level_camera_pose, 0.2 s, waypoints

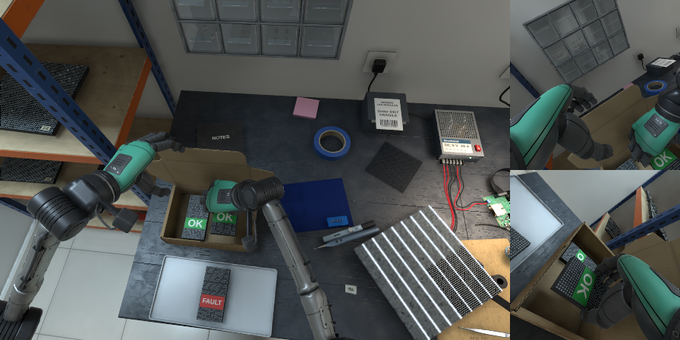R -113 762 271, 3 98 19, -99 0 12, 58, tips 15 12 124, 21 84 125, 4 85 125, -12 84 122, -28 80 109. L -199 554 284, 33 91 26, -28 36 -89, 76, tips 15 -1 125, 21 -92 126, 4 -92 126, -13 -92 122, -27 -93 108. Base. Camera 862, -5 89 45, 100 5 0
R472690318503598519401500512058t500500500i500500500m500500500r500500500l500500500 L450639321533591526472536411076t500500500i500500500m500500500r500500500l500500500 B500500500

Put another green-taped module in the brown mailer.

R472691318503598520401500512043t503544487i500474496m500485497r500493499 L453636328535589529490535407076m500499500
